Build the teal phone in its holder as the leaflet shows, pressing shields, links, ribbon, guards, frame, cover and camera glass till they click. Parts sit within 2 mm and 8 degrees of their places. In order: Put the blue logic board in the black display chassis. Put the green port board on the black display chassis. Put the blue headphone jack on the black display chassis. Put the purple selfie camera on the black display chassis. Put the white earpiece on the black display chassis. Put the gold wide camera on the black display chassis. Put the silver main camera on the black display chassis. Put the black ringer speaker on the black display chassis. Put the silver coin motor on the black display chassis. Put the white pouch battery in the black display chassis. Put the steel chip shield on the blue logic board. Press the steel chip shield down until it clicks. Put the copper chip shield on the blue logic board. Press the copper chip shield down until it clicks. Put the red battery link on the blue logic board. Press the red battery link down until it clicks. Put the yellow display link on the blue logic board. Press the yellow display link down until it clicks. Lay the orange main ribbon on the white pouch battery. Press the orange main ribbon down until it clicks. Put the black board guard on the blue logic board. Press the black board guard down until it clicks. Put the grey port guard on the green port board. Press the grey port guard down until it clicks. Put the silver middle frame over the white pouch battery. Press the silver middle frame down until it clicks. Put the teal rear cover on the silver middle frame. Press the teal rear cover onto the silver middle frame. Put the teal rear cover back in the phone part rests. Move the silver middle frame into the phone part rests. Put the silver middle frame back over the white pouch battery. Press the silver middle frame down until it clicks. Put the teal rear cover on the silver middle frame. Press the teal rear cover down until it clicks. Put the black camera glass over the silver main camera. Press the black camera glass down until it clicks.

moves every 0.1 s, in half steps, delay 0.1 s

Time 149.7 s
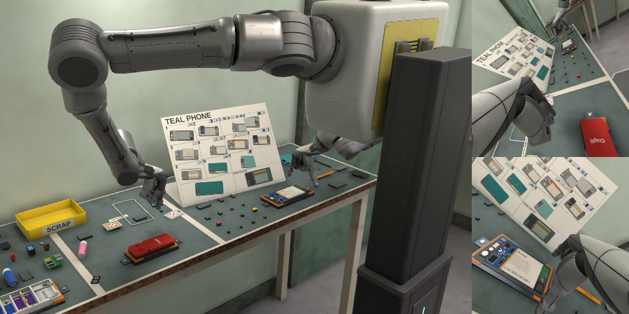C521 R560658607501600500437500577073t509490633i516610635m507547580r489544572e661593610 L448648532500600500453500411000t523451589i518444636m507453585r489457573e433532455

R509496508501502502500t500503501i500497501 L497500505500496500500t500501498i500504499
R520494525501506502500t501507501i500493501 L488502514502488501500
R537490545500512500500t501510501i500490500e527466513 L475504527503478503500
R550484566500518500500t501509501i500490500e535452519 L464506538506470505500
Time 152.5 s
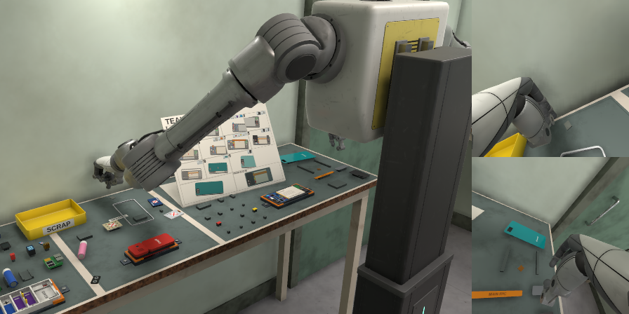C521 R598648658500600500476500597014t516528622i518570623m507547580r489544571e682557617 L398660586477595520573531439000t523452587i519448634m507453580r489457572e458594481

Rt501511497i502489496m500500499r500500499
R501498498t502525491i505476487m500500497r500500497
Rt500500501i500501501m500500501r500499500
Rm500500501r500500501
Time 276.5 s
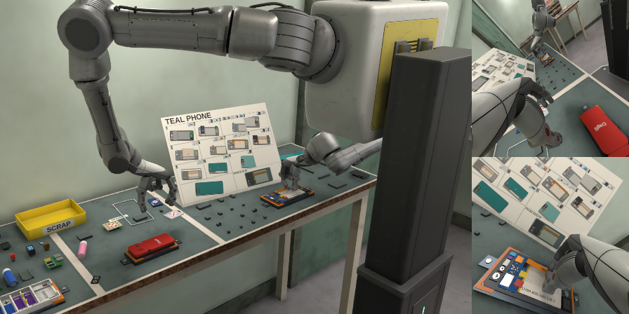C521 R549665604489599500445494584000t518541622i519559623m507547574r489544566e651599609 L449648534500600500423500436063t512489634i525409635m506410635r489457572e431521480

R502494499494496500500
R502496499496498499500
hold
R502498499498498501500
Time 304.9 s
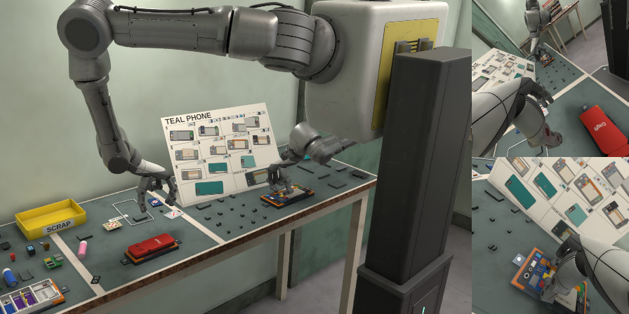C521 R541666593510599487437516576014t516530622i518572623m507547580r489543572e633600616 L449648534500600500423500436063t512489634i525409635m506410635r489457572e431521480

hold
hold
hold
hold
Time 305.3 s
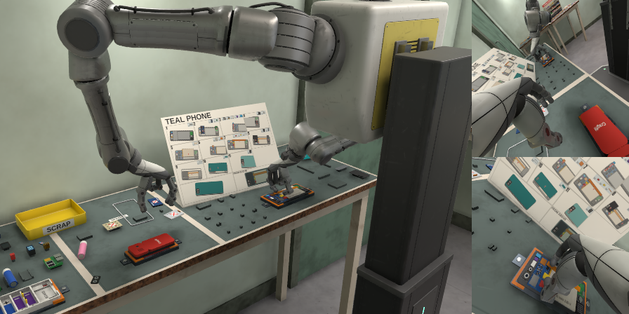C521 R541666593510599487437516576014t516530622i518572624m507547580r489543572e633600616 L449648534500600500423500436063t512489634i525409635m506410635r489457572e431521480

hold
hold
hold
R506492500503500503500t500502500i499501501
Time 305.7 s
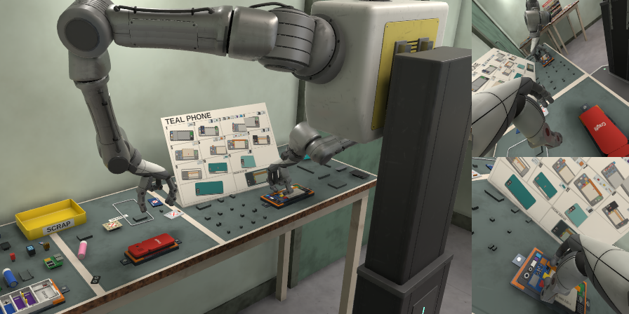C521 R541666593510599487437516576014t516530622i518572624m507547580r489543572e633600616 L449648534500600500423500436063t512489634i525409635m506410635r489457572e431521480

R510480505504502507500t500501500i500499500
R522472518508508512500t501511497i502488495m500500498r500500498
R535470533512512517500t502524491i505475487m500500496r500500497e551482503
R544474543514516519500t500501500i500500501m500500501r500501500
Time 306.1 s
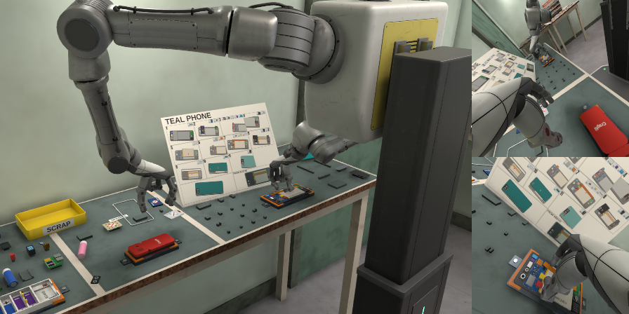C521 R544662596504600491439509579005t517536621i519566622m507547579r489543571e640598615 L448648534500600500423500436063t512489634i525409635m506410635r489457572e431521480

R543478543512516519500i499507504m500500502r500500501
R536486535508512514500
R524490524505508511500
R515494514504506507500
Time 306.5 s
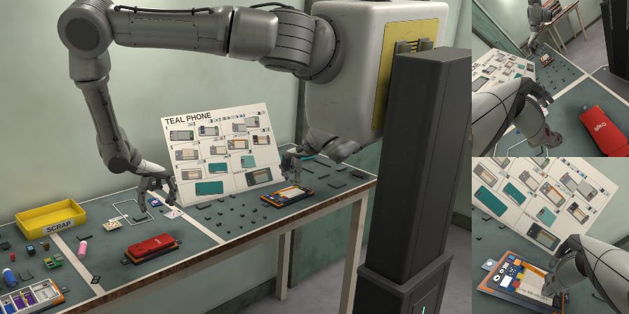C521 R551658604492600499447497585007t517534622i519568623m507547580r489543571e651595614 L449648534500600500423500436063t512489634i525409635m506410635r489457572e431521480

R509496508
R506498505502502501500
hold
hold
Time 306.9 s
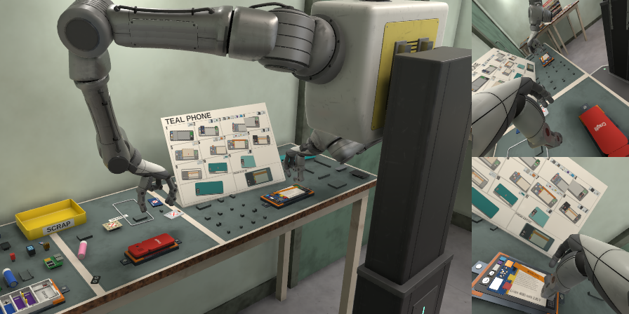C521 R552658606490599501449494586008t517534622i519568623m507547580r489543571e653595613 L449648534500600500423500436063t512489634i525409635m506410635r489457572e431521480

hold
hold
hold
R502498499
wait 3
R494508494501502502500
R486520490e481516493
R479536486501504502500e471526488
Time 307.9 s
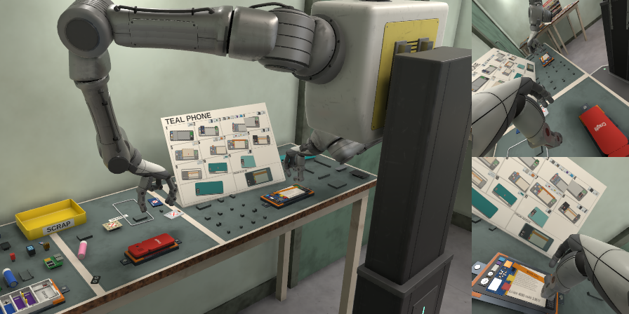C521 R551659606489599501450493586008t517534622i519568623m507547580r489543571e651596612 L449648534500600500423500436063t512489634i525409635m506410635r489457572e431521480

R476540484500504500500
R484536488
R494524495
R501514498
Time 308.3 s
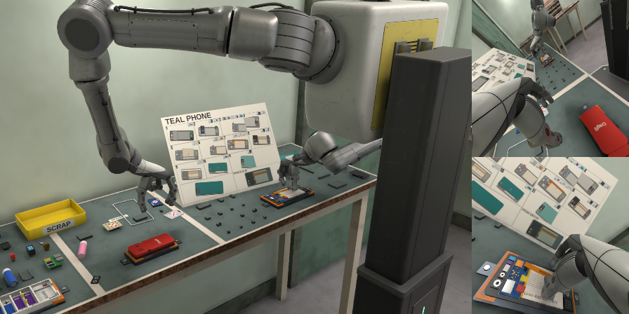C521 R547667603489599502451493587008t517534622i519568623m507547580r489543571e647601610 L448648534500600500423500436063t512489634i525409635m506410635r489457572e431521480

R504506499
R504504499
Rt500498501
hold
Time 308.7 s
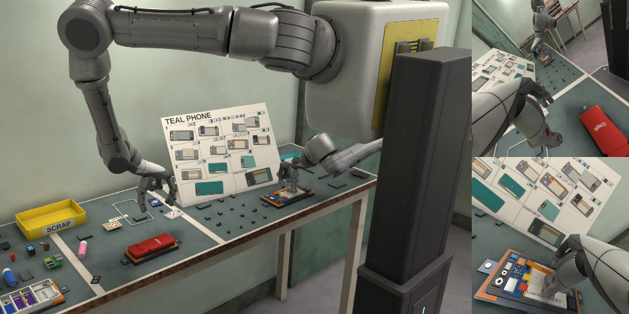C521 R547667603489599502451493587007t517534621i519568623m507547580r489543571e647601609 L449648534500600500423500436063t512489634i525409635m506410635r489457572e431521480

L502498499
Rt499497502
R504502501
R505502503t500499502i500499501
Rt500503501i500496501
R504504501i500495500
Rt500504500i500494499
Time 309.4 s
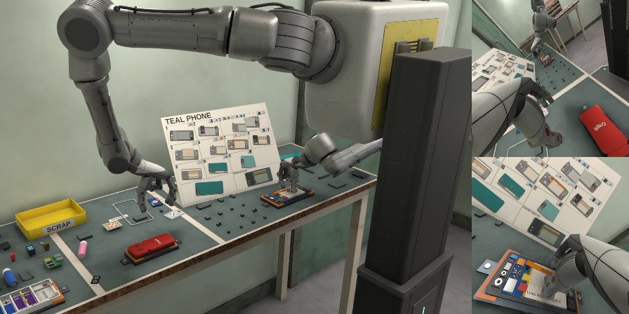C521 R547667603489599501451493587004t517535622i519565624m507547580r489543571e647601609 L449648534500600500423500436063t512489634i525409635m506410635r489457572e431521480

Rt501504501i501494500
Rt501504500
Rt501504500i501495500
Rt501504500i500495500
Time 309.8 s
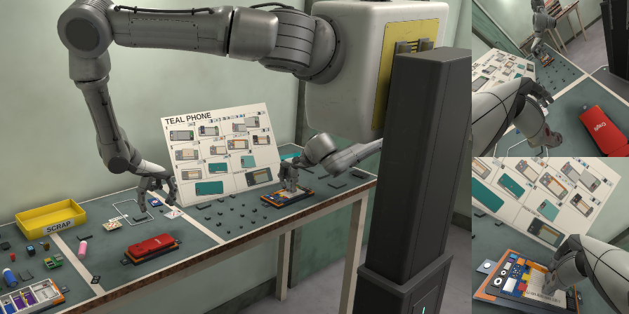C521 R547667604489599502451493587000t518539622i520560624m507547580r489543571e647601609 L449648534500600500423500436063t512489634i525409635m506410635r489457572e431521480

Rt500502500i500498499
Rt500503499i500497498m500500497r500500497
hold
R504502499m500500496r500500497
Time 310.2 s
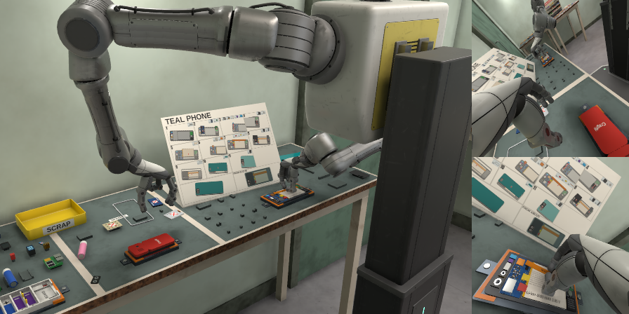C521 R547667604489599502451493587000t518539622i519560624m507548578r489543569e647601609 L449648534500600500423500436063t512489634i525409635m506410635r489457572e431521480

R504498499m500500497r500500497
R502490499m500500497
R502484499
R504486501498496501500t500504499m500500498r500501498
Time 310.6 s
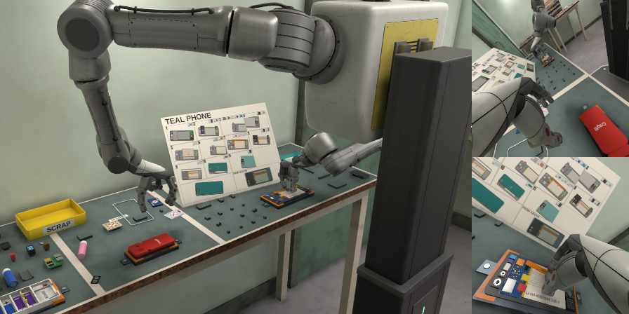C521 R547666604489599502451493587000t518538622i519559624m507548574r489543566e647601610 L449648534500600500423500436063t512489634i525409635m506410635r489457572e431521480

R508492500494492502500
R508494500494490500500
R508496500494490500500
R506496498494492500500e505480517
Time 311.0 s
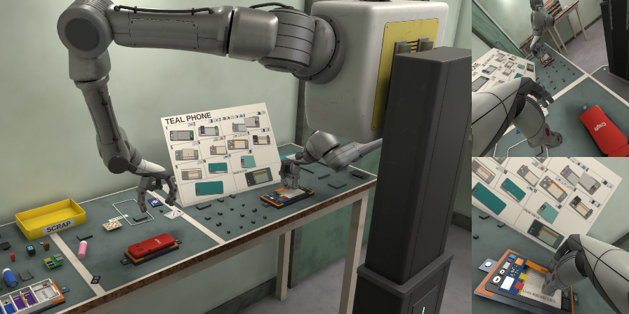C521 R549665603489599496445497584000t518539623i519560624m507548573r489544564e650597612 L449648534500600500423500436063t512489634i525409635m506410635r489457572e431521480

R504498499496494501500
R502498499498496501500
hold
hold
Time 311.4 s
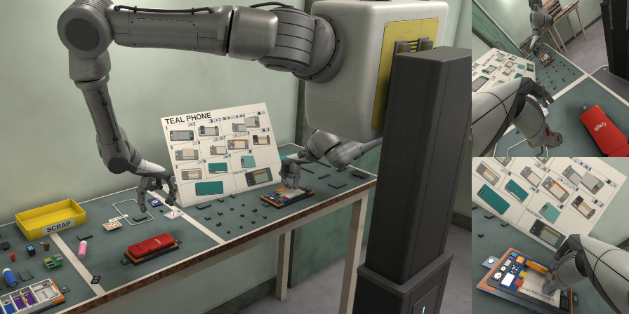C521 R549665603489599495443498582000t518539623i519560624m507548573r489544564e650595614 L449648534500600500423500436063t512489634i525409635m506410635r489457572e431521480

R502498499
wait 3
R500502500
R499506502501500502500
R498508501
R500510500
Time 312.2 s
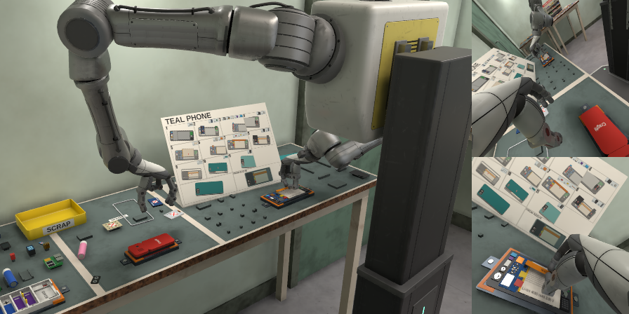C521 R548666604488599495443498582000t518539623i519560624m507548573r489544564e650596613 L449648534500600500423500436063t512489634i525409635m506410635r489457572e431521480

R502508499
R502506499
hold
hold
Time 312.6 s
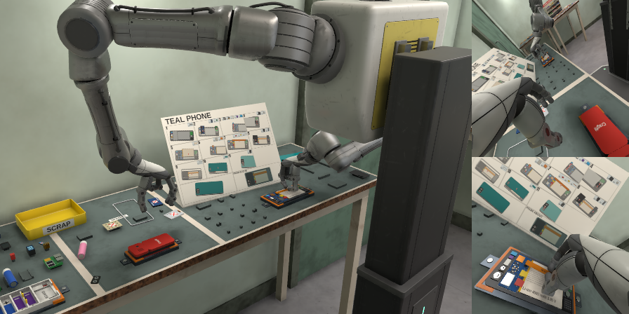C521 R548667604488599495444498582000t518539623i519560624m507548573r489544564e650596613 L449648534500600500423500436063t512489634i525409635m506410635r489457572e431521480

R502500499
Rt500503499i500498499
Rt500501500i500499500
Rt500499500i500501500
hold
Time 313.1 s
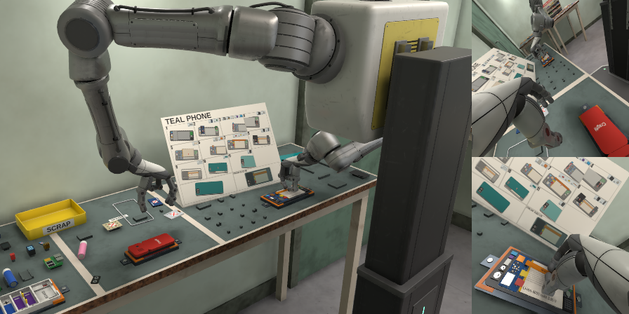C521 R548667604488599495443498582000t518539623i519560624m507548573r489544564e650596613 L449648534500600500423500436063t512489634i525409635m506410635r489457572e431521480

Rt500498500i500502500
Rt500498500i500503500
Rt499496500i499504500
Rt499493500i499507500m500500502r500499503
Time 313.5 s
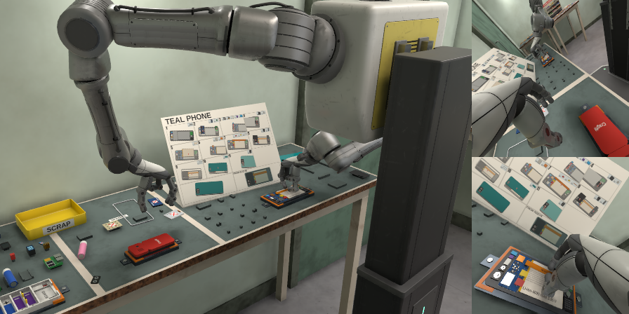C521 R548667604488599495443498582002t517536622i519563624m507548573r489544564e650596613 L449648534500600500423500436063t512489634i525409635m506410635r489457572e431521480

Ri499506500m500499505r500499505
Rm499501504r500499505
Rm499500504r500500504
R502494499
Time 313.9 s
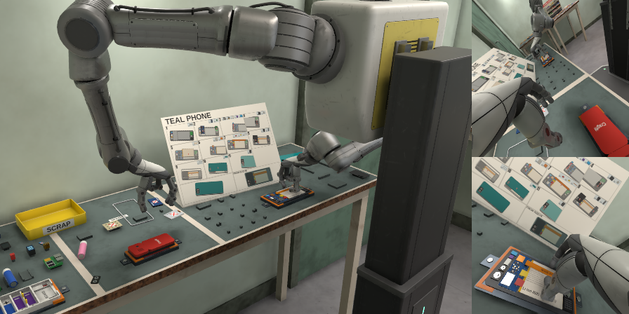C521 R548667604488599495443498582011t516531622i518569624m507548578r489543570e650596613 L449648534500600500423500436063t512489634i525409635m506410635r489457572e431521480

R502488499
R502484499t500501500m500500502
R504486499499498498500t500499500i500502500
R518490503498496492500i500503500m500500501
